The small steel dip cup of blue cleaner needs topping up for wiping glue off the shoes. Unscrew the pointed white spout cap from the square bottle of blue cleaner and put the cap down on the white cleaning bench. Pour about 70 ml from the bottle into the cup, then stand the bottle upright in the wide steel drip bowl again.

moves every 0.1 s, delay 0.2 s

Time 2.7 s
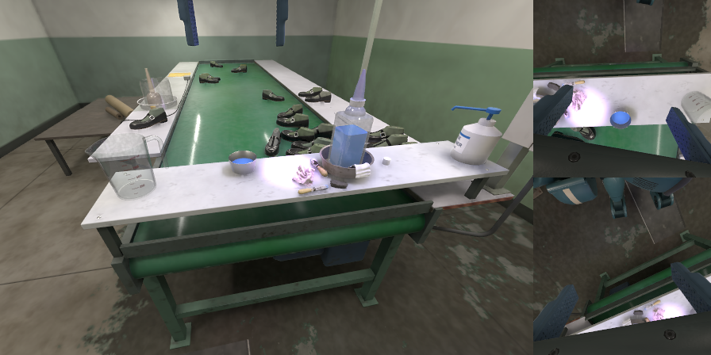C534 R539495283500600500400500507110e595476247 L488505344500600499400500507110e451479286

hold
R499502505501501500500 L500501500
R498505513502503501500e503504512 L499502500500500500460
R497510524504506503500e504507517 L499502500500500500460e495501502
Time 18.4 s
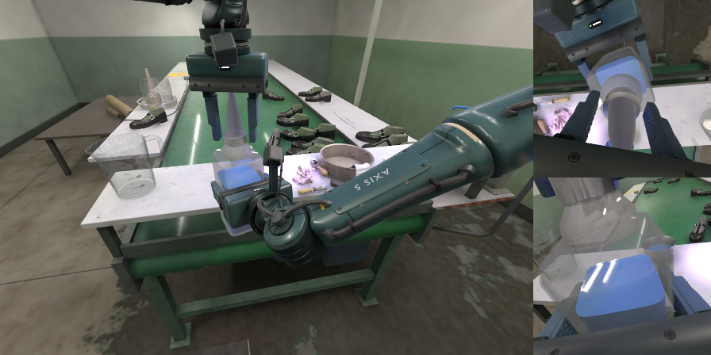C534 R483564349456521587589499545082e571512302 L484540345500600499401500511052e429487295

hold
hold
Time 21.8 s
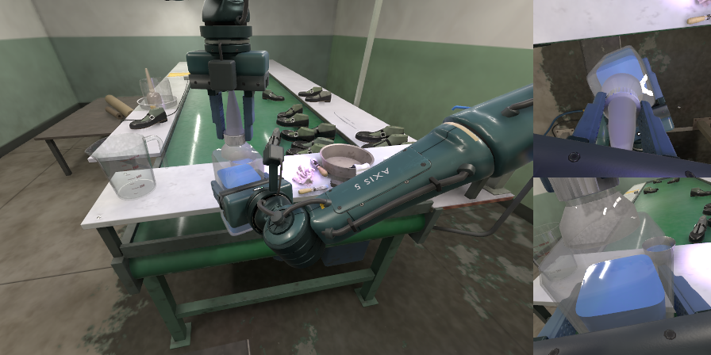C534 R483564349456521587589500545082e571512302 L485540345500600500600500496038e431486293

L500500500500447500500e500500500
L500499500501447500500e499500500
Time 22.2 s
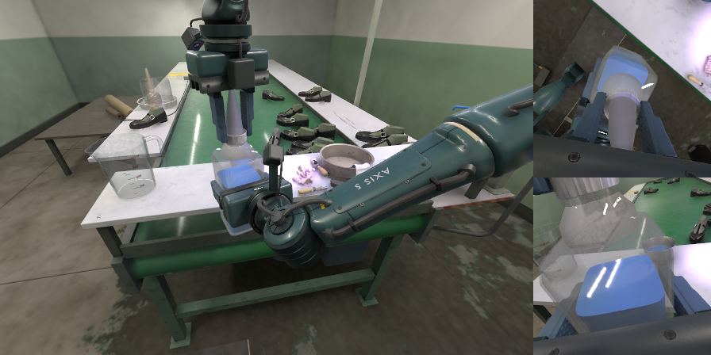C534 R483564348456521587589500545082e571512302 L485539345500600499581500559038e431485293

L500499499501449500500
L500498499501461500500
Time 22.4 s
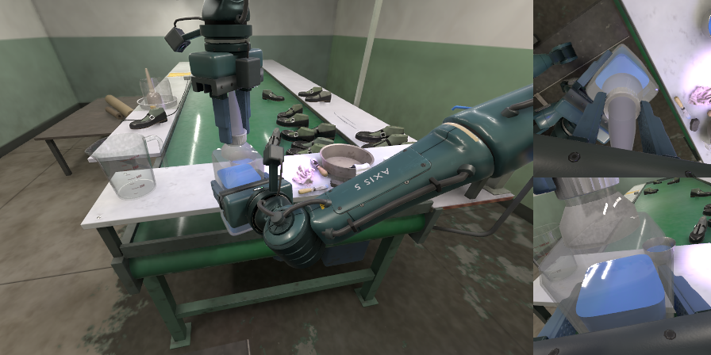C534 R483564349456521587589500545082e571512302 L485540345500600499545501589038e431485293

L500496500500474500500
L500497500500487500500
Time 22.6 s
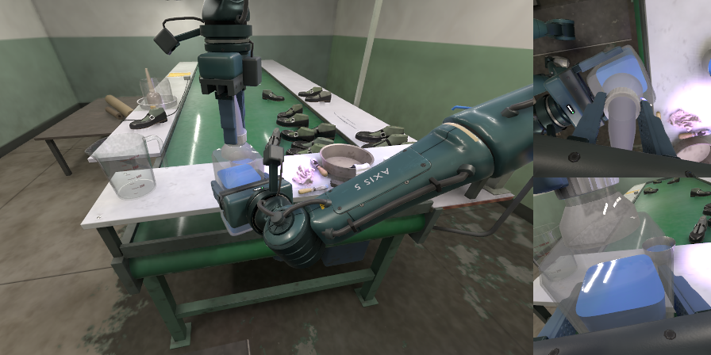C534 R483564349456521587589500545082e571512302 L485539345500600500510500600038e431485293

hold
hold
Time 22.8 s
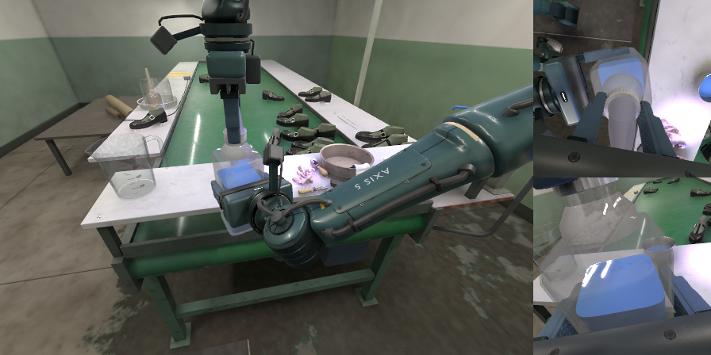C534 R483564349456521587589500545082e571512302 L485539345500600500490500599038e432484292

hold
L500493500
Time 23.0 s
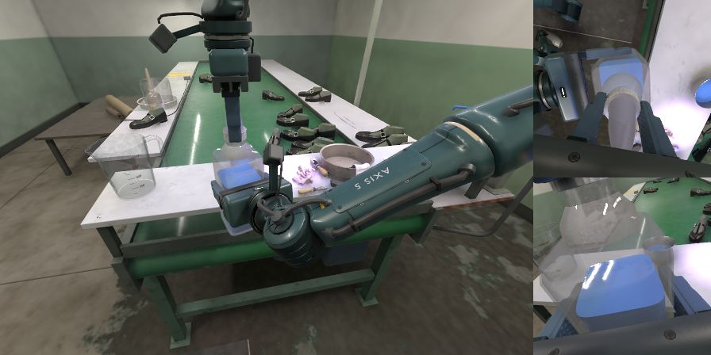C534 R483564349456521587589500545082e571512302 L485538345500600500486500599038e432483291

L499486500
L494483504500505500500
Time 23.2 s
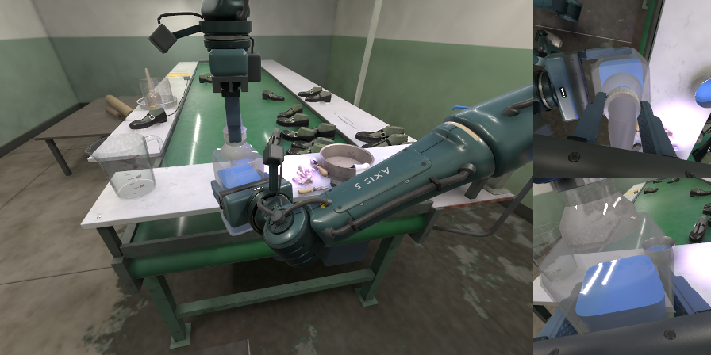C534 R483564349456521587589500545082e571512302 L485538345500600500486500599038e432483291

R501498500 L486485509500510500500
R504497507 L478490516500516500500
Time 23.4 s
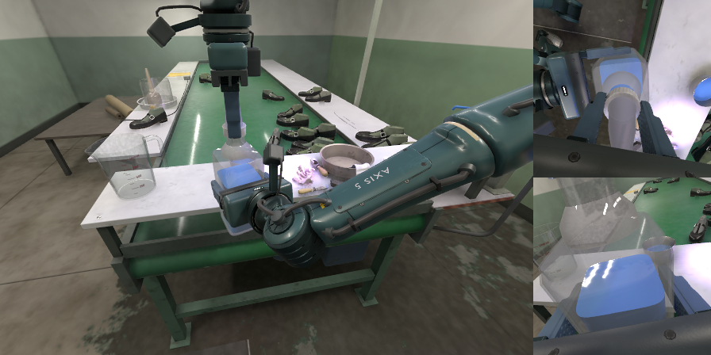C534 R483564349456521587589500545082e571512302 L484536345500600500486500599038e433483291

R508495516 L472495520500521500500
R513492527 L468502523500525500500
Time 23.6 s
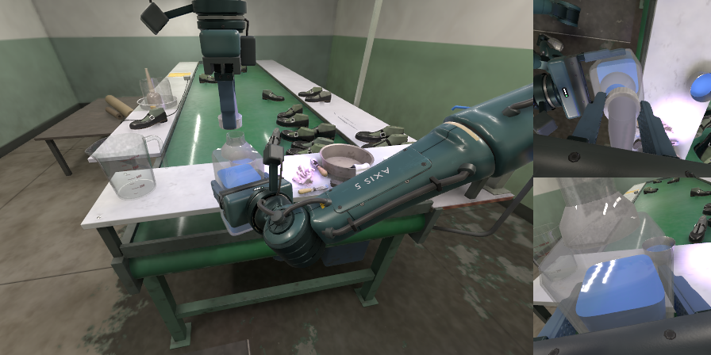C534 R483564349456521587589500545082e571512302 L482533347500600500493500600038e432484291

R516490535 L466507525500528500500
R519488541501500499500 L467513525500529501500
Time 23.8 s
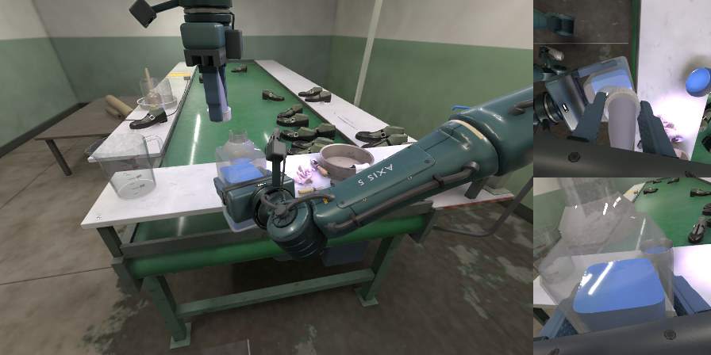C534 R485563352456521587589500545082e573512302 L476531351500600500507500600038e429486293

R519487543502500498500 L470518524500529501500
R518487544504500493500 L476526522500529501500
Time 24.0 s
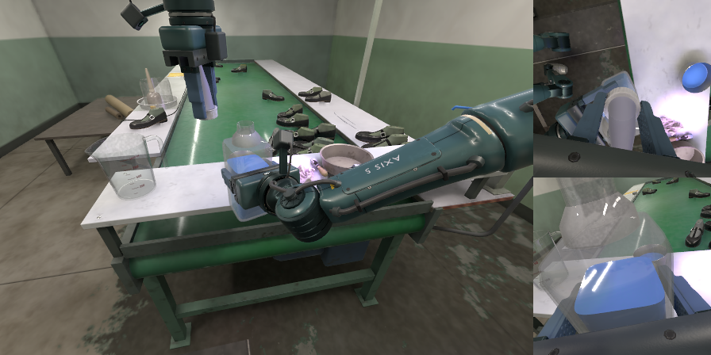C534 R488562359456521587589500545082e576512301 L469533356501600500527500596038e426489296

R517487543506500488500e493489497 L481532519501530500500
R515488540508500484500 L487538516501530500500
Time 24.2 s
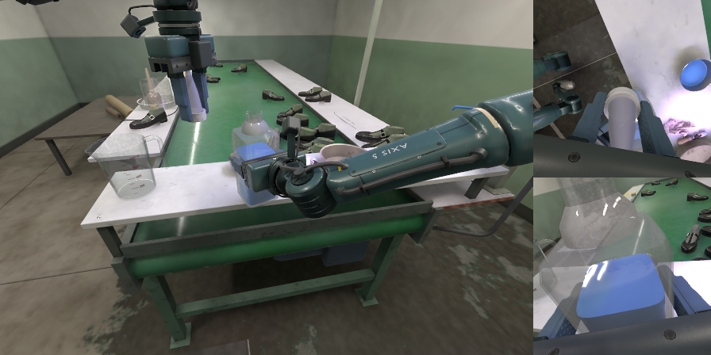C534 R491559368456521587589498546082e579512300 L463536361500600499546501589038e424493299

R512488537509500483500e487494501 L493541512500529500500
R510492535509500482500e488503505 L498543509500529500500
